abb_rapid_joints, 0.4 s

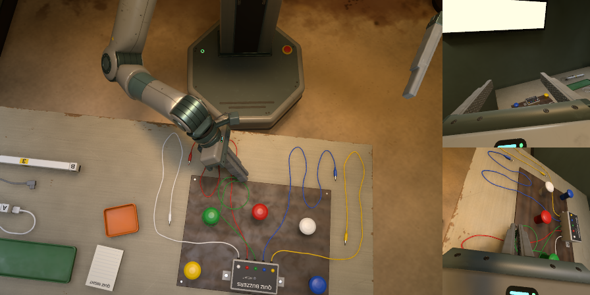R joints 32 26 -35 113 -134 79 -39, 632 -66 795, 42 51 -75, 90 -16 40, 7. L joints 72 60 -35 133 57 -65 -131, 628 234 1261, 88 -43 -19, -42 -90 9, 128. Torso joints 645. Base. Camera 837 -130 1784, -28 1 -96, 2 100 0
T_ROB_R: MoveAbsJ [31.9,25.7,-34.7,113.2,-134.1,78.9,-39.4], vmax, fine, tool0;
T_ROB_R: g_MoveTo 7.3;
T_ROB_L: MoveAbsJ [72.2,59.8,-35.5,132.8,56.7,-65.0,-130.9], vmax, fine, tool0;
T_ROB_L: g_MoveTo 128.0;
Set_torso [645.1];
Set_base [0.0,0.0,0.0];

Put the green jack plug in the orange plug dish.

T_ROB_R: MoveAbsJ [38.1,24.8,-32.7,116.2,-130.5,86.8,-35.6], vmax, fine, tool0;
T_ROB_R: g_MoveTo 0.0;
T_ROB_L: MoveAbsJ [72.3,59.7,-35.5,132.7,56.8,-65.0,-130.9], vmax, fine, tool0;
Set_base [-0.1,0.0,0.0];
